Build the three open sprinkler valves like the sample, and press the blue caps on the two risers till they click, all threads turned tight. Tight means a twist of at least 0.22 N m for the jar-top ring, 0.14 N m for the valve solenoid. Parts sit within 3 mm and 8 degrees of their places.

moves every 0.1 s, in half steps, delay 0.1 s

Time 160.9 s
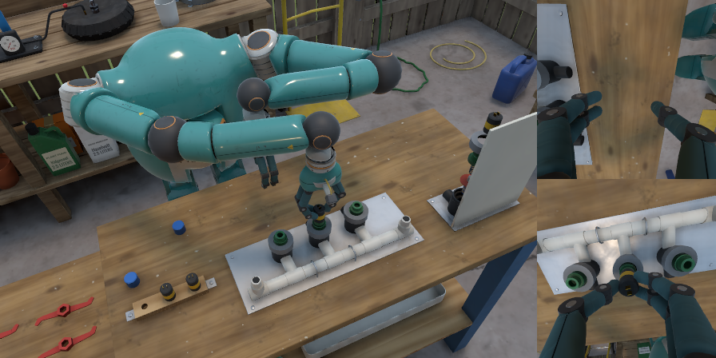C547 R513690396500600500403500474018t500483645i512518646m488517646e439637405 L480692430500600500467500595067t500543645i512458647m488458647e552639453

R501496502500492500500t500498500i500503500m500503500
R499498503500450500500t500497500i500503500m500503500
R498498501500406500500i500503500m500503500
R498500501500388500500e497498495
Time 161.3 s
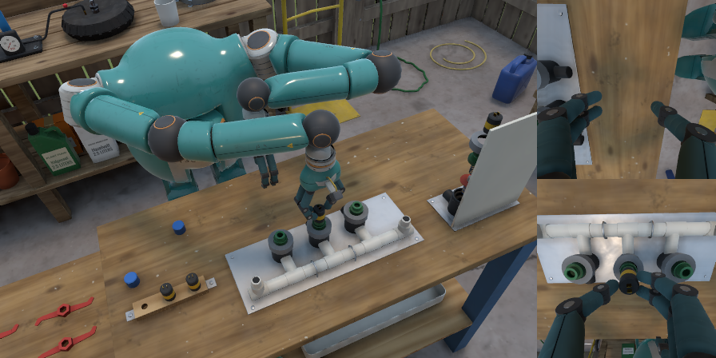C547 R513689397500600500419500442025t500480645i512522646m488521647e439638405 L480692431500600500467500595067t500543645i512458647m488458647e552639453

R498500501500384500500t500498500
R497500499500382500500t500497500m500502500
R497500499500384500500
R497500499500384500500e495498496
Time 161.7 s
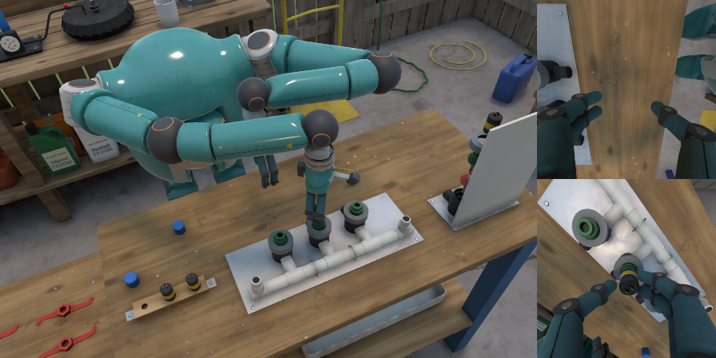C547 R512689397500600500492500400029t500477645i512523646m488523647e438638404 L480692431500600500467500595067t500543645i512458647m488458647e552639453

R497500499500382500500t500499500
R497500499500382500500
R499502498500382500500t500499500
R501498497499382498500
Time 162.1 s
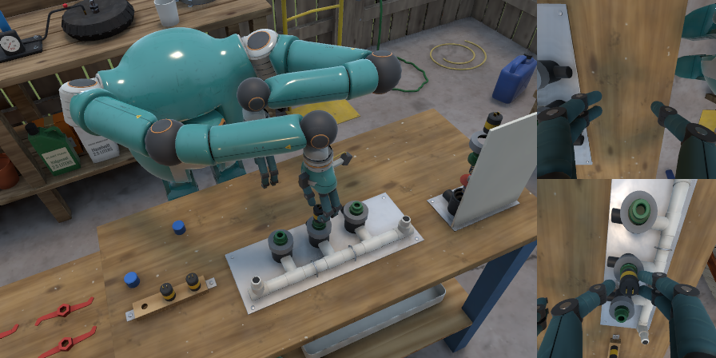C547 R512689397500600500572500431030t500476645i512523646m488523647e438638403 L480692431500600500467500595067t500543645i512458647m488458647e552639453

R499500498498382501500e496494501
R499500498498382501500
R501498497500382500500
R501500497500382500500
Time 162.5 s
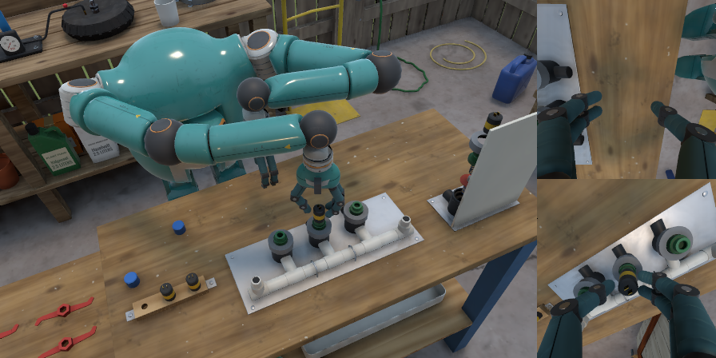C547 R512689396500600500599500512031t500475645i512523646m488523647e438638403 L480692431500600500467500595067t500543645i512458647m488458647e552639453

R501500497500382500500
R502500499498384501500
R502500499498384501500e501494504
R502500499500382500500
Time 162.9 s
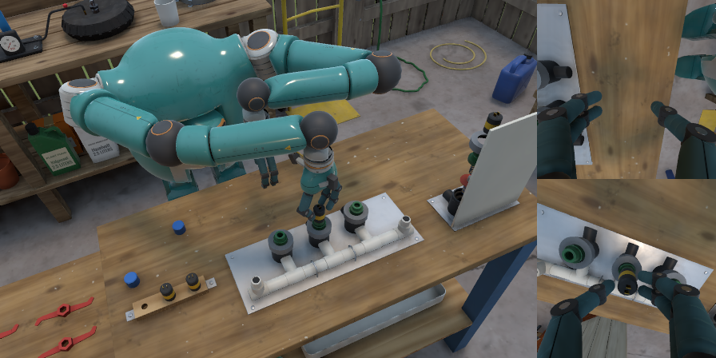C547 R512689396500600500554500584031t500475645i512523646m488523647e438638404 L480692431500600500467500595067t500543645i512458647m488458647e552639453

R503500498500382500500
R503502501500382500500
R503500501500382500500
R503498501498382501500e502496506
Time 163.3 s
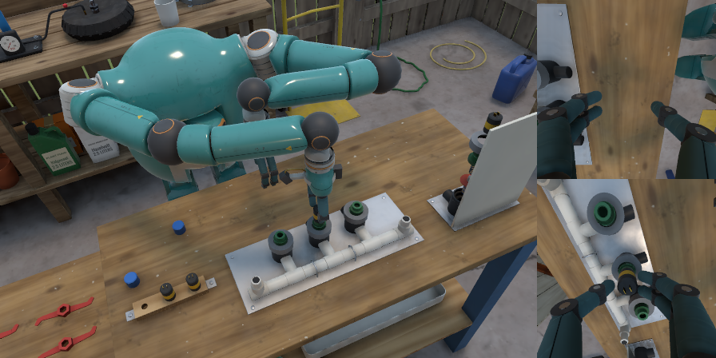C547 R512689396500600500470500595031t500475645i512523646m488523647e439639405 L480692431500600500467500595067t500543645i512458647m488458647e552639453

R501500502498382501500
R502500503500384500500
R501500502500390500500
R500500500500430500500
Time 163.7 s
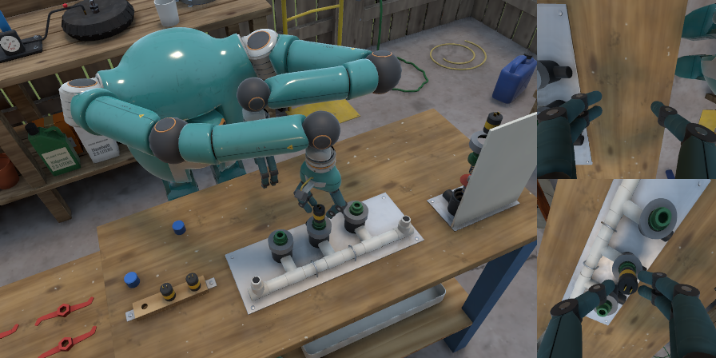C547 R513689396500600500408500539031t500475645i512523646m488523647e439639405 L480692431500600500467500595067t500543645i512458647m488458647e551639453

hold
R500500500500496500500
hold
hold
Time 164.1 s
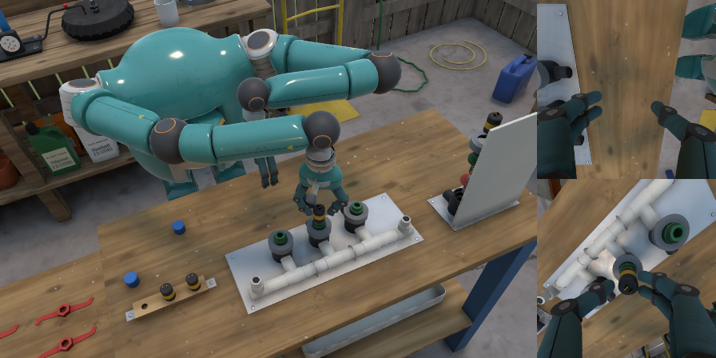C547 R513689396500600500404500529031t500475645i512523646m488523647e439639405 L480692431500600500467500595067t500543645i512458647m488458647e552639453

hold
hold
hold
R500502500
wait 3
Rt500504500i500495500m500495500
R500502500
Rm500495500
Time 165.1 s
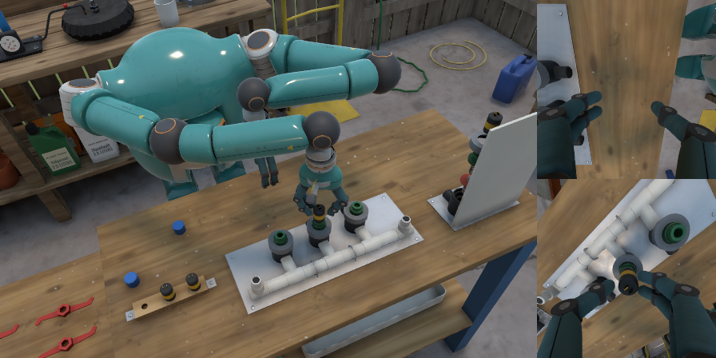C547 R513689396500600500404500529028t500477645i512522647m488522647e439639405 L480692431500600500467500595067t500543645i512458647m488458647e552639453

R500502500500508500500t500504500i500495500m500495500
R500500500500550500500t500504501i500501500m500495500e497494499
R501500497500594500500i500501500m500498500
R501500497500612500500t500505498i500495498m500495498
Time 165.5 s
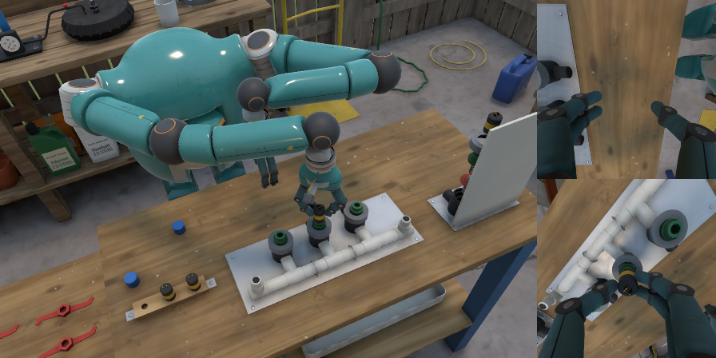C547 R513689396500600500415500552021t500480646i512519647m488518647e439639405 L480692431500600500467500595067t500543645i512458647m488458647e551639453

R499502498500616500500t500516493i500484495m500485494
R497502499500618500500t500522488i500479492m500480491e494496495
R497500499499618498500t500521490i500481493m500481492
R497498499500618500500t500523489i500480493m500480492
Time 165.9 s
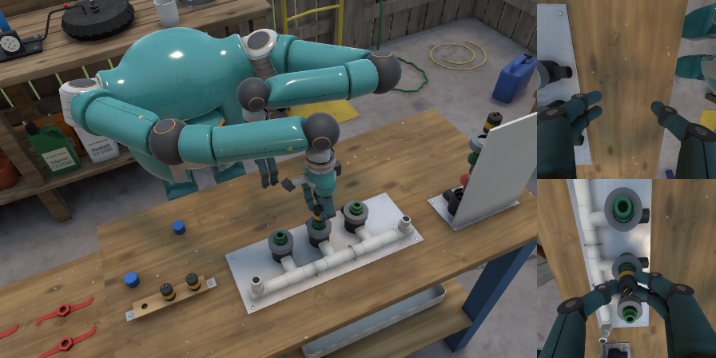C547 R512690396500600500485500599017t500483645i512517646m488516646e438638404 L480692431500600500467500595067t500543645i512458647m488458647e552640453

R497498499502618499500t500526487i500478491m500478491
R498500501502618499500t500525487i500479491m500479491
R498500501500618500500t500522489i500482492m500481492e494496499
R497498502500618500500t500523488i500481492
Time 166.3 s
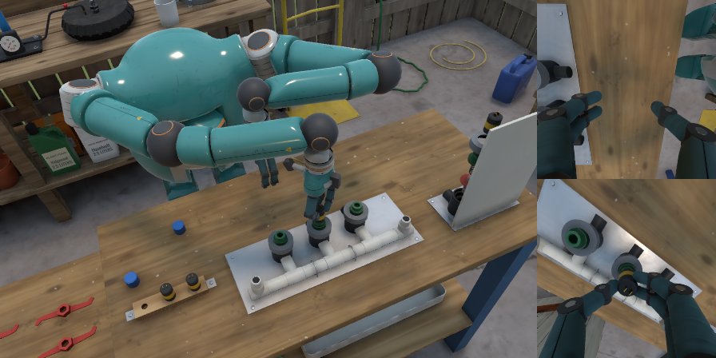C547 R512690396500600500567500574016t500483645i512516646m488516646e438639404 L480692430500600500467500595067t500543645i512458647m488458647e552639453

R498498504500618500500
R498500504500618500500t500526487i500479491m500478491
R499498503500618500500t500529484i500476489m500476489e501496502
R501498504500618500500t500530483i500475489m500475488
